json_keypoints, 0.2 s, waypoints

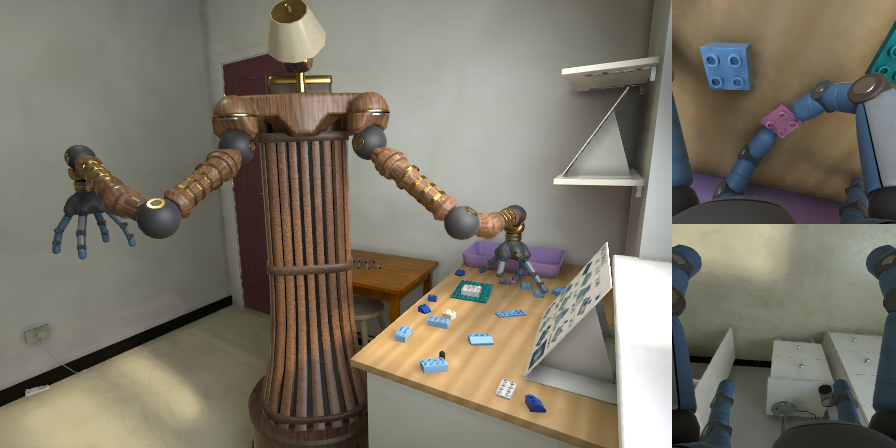R 230 -700 287, 0 0 -100, 98 17 0, 195, tips 0 -110 179, 109 0 179, 0 109 179, -109 0 179. L 93 817 2, 0 0 -100, 43 -90 0, 31, tips 0 25 163, 143 0 161, 0 -26 163, -142 0 161. Base. Camera 1487 -11 566, -98 8 -20, 9 100 -4
{"right": {"points": [229.9, -699.8, 406.9, 123.8, -718.6, 287.0, 335.9, -681.2, 286.9], "thumb": [0.0, -109.6, 178.9], "index": [109.4, 0.0, 179.0], "middle": [0.0, 109.4, 179.0], "ring": [-109.4, 0.0, 179.0]}, "left": {"points": [93.4, 816.7, 121.6, 104.0, 793.3, 1.6, 82.0, 839.9, 1.6], "thumb": [0.0, 25.1, 163.0], "index": [142.6, 0.0, 160.6], "middle": [0.2, -25.9, 162.8], "ring": [-142.4, 0.0, 160.9]}, "base": [0.0, 0.0, 0.000]}

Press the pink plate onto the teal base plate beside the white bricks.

{"right": {"points": [230.0, -700.1, 406.8, 123.9, -718.7, 286.8, 336.0, -681.3, 286.8]}, "left": {"points": [93.4, 816.7, 121.7, 102.1, 797.4, 1.7, 84.0, 835.9, 1.7], "thumb": [0.0, 20.1, 163.0], "index": [146.6, 0.0, 156.9], "middle": [0.2, -20.9, 162.8], "ring": [-145.5, 0.0, 157.9]}, "base": [0.1, -0.1, 0.000]}
